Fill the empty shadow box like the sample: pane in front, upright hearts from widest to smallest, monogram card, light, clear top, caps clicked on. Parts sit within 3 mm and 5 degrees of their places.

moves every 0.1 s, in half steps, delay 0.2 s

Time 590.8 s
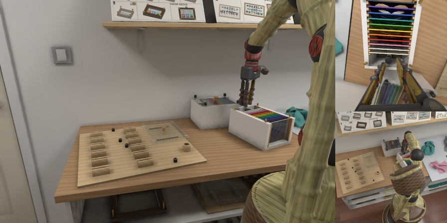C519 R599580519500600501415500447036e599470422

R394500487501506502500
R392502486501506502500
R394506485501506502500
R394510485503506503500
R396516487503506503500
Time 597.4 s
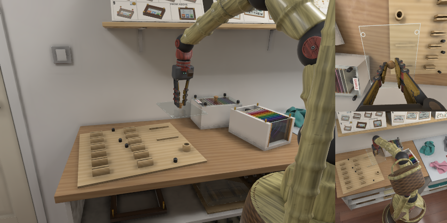C519 R518577507496599510407499464024e569471416

R612464492501498498500
R614474492499496498500
R616482493499496498500
R616494493
R616500491501498498500
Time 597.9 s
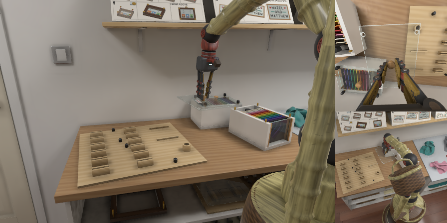C519 R546568505496599510408500462024e583463407

R616506491501496498500
R616510491
R616510491499498498500
R616510491499498498500
R616508493501496498500
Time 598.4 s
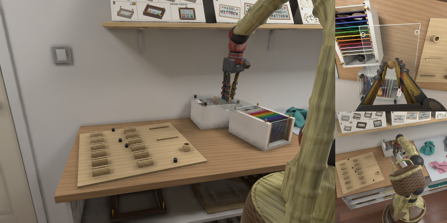C519 R575570503496599510409500459024e593461401

R614510491
R610508491501498498500
R601508491501498498500
R576510493
R547512494499498498500
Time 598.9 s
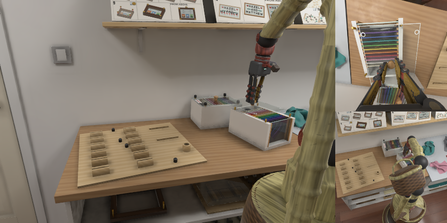C519 R604573501495599510410500457024e600461399

R522506495
R507500498501500498500
hold
hold
R499494498
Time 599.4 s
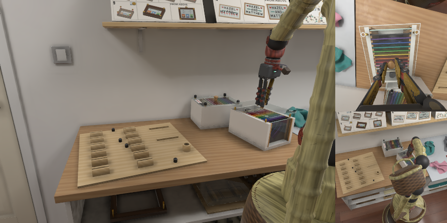C519 R613575501496599510410501456024e603461400

hold
R497494497
hold
R497494497
hold
R499496498
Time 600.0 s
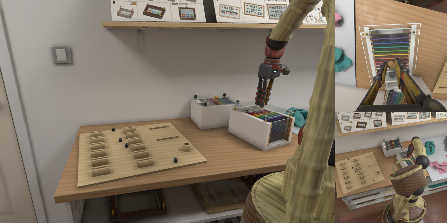C519 R613575501496599510410501456024e603461400

hold
R499498496
R499500496
R499504498
R499504498
R499506498
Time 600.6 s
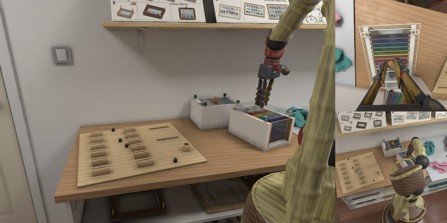C519 R613576501496599510410501456024e603461400

R501504498
R501506498
R499508498
R499506498
R499504498
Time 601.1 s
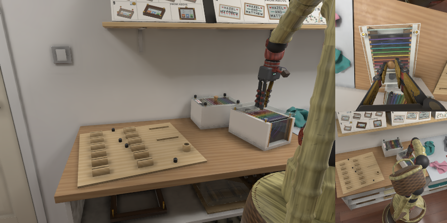C519 R613579501496599509410501456024e603462402

R499504498
R499504498
R499504498
R499494498
hold
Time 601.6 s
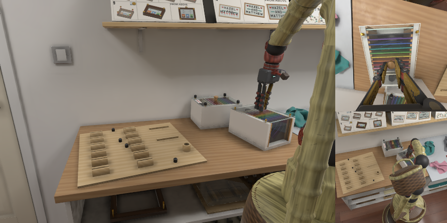C519 R613581501496599509410501456024e603462403

hold
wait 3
R499496498500500500512
hold
hold
hold
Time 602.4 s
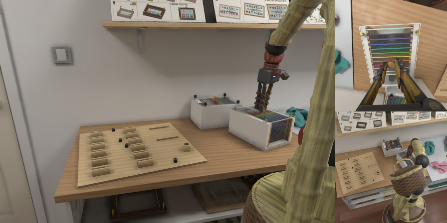C519 R613581501496600509410501456024e603462403

hold
hold
hold
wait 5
R499472496
R492448492501500498490
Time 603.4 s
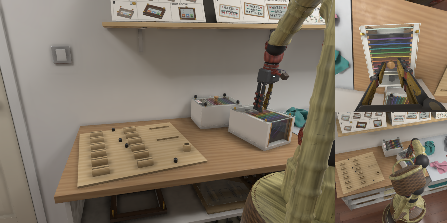C519 R613581501496600509410501456036e603462403

R460448473
R425470454498498499500
R405486444
R401494443496498499500
R402500441
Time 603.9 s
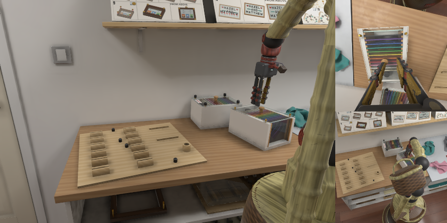C519 R605573496497600509410502456036e600460395

R402504441496498501500
R402508441
R404512442
R404518442495498503500
R406522442
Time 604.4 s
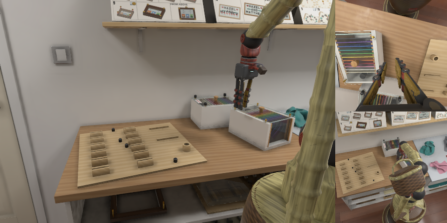C519 R579573482499600507411502454026e596458384

R405528444496498501500
R407532445
R407532445498498501500
R407532445497498503500
R407532443495498503500
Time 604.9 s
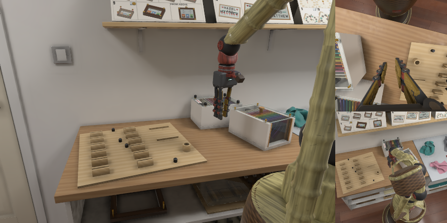C519 R554580467500600505412502453026e592458382

R407534443
R406534447498498501500
R408532447498498501500
R409534445495498503500
R411538446
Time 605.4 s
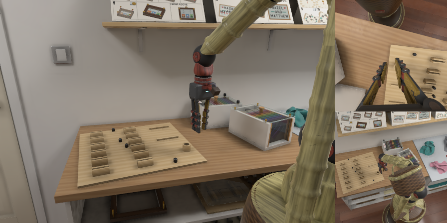C519 R530589453500600503412502452026e585460385

R425552454
R443564464498500501500
R468562479
R487546493
R501524498
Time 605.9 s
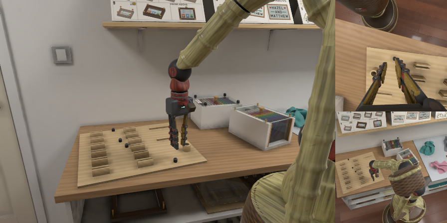C519 R509601441501600501413501451026e571465390

hold
hold
hold
hold
hold
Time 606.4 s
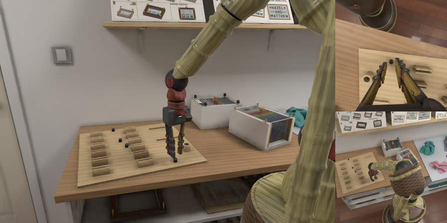C519 R507608440500600501413500451026e568467392

R504498501
hold
R504498501
hold
R502496501
hold
R502504499500500500497
R501518496
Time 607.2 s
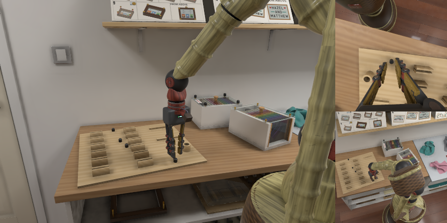C519 R507608441500600501413500451026e567467393

R501526496
R501526498499498502500
R502518499
hold
R502498499500500500500
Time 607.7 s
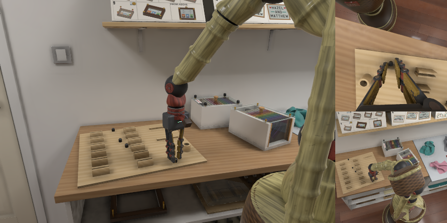C519 R507614440499600500413500451023e565469395

hold
R502498501500500500477
hold
hold
R502496499
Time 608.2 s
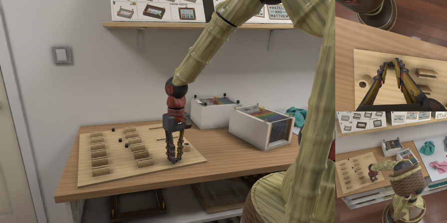C519 R507615440500600500413500451023e564470395

hold
hold
hold
hold
hold
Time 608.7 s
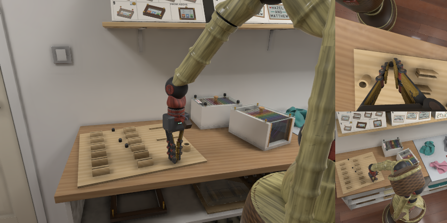C519 R507614440499600500413500451014e564470395

hold
hold
hold
R502472499
R506446502
R520424518500502500500
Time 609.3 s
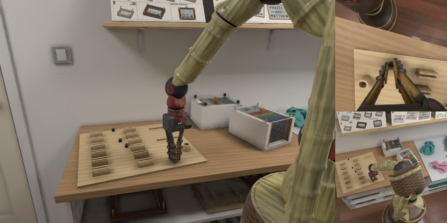C519 R507614440499600500413500451014e564470395

R540422535498506499500
R558438554498510499500
R572460566501512498500
R578474572501512498500
R580472575501512498500
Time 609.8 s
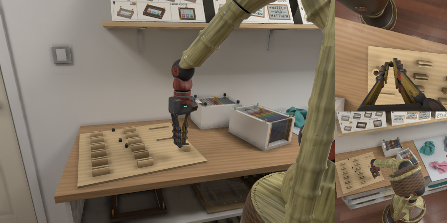C519 R514599447499600500411499454014e574464391

R580470575502512499500
R580472575502512499500
R582474573503512497500
R582474573501510496500
R580472575501510498500
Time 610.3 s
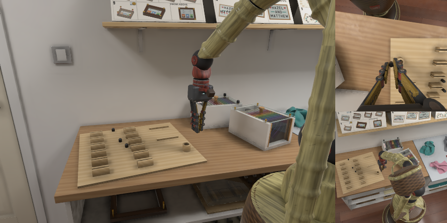C519 R533592465498600500407498464014e582462394

R580474575501512498500
R582474575502512499500
R582474573502512499500
R580472573501512498500
R580474573501512496500
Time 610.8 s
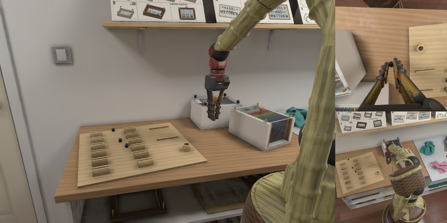C519 R554586484499600500404499473014e586462400

R580474575501512496500
R580474573501512498500
R577474570502512499500
R568478563502510499500
R547496543
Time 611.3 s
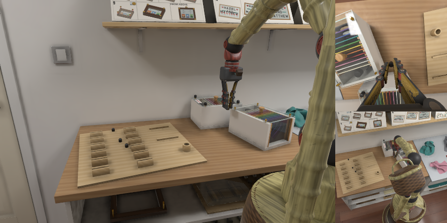C519 R574579503499600499401499483014e591464411

R527510524501504498500
R511512507
hold
hold
hold
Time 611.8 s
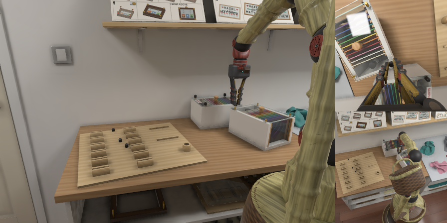C519 R585579514500600500401500489014e594467418

hold
hold
R499496498
R497496495
hold
